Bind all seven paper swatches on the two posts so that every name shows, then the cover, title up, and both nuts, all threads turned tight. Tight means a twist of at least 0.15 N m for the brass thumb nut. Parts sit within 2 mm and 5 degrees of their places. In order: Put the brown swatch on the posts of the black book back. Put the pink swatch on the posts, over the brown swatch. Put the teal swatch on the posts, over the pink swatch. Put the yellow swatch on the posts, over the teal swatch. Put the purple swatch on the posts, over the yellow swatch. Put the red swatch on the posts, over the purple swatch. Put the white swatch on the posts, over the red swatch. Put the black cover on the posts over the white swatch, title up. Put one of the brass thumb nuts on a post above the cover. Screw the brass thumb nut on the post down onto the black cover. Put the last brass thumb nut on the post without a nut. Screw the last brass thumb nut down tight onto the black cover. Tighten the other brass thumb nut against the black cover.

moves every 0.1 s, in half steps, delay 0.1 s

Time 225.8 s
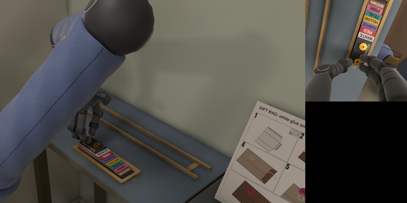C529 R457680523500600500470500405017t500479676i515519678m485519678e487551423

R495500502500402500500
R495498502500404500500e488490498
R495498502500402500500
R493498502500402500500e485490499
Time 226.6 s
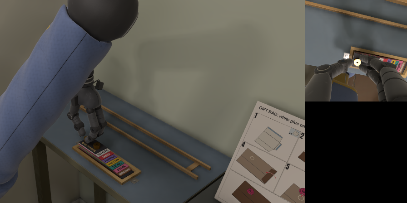C529 R456680523500600500591500459017t500479676i515519678m485519678e481547423

R496500499500402500500
R494498498498402499500e486490497
R497500497498402499500e486490497
R497500497498402499500
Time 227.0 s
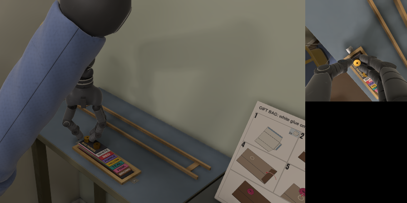C529 R456680522500600500596500529017t500479676i515519678m485519678e477544423

R496500499500430500500
R498498499500470500500
R498498499
R497498501500500500500e496498499
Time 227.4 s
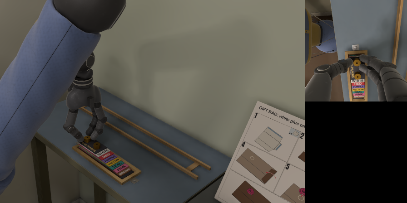C529 R456680522500600500576500565017t500479676i515519678m485519678e476544422

hold
hold
Rt500501500i500499500m500499500
Rt500504500i500496500m500496500
hold
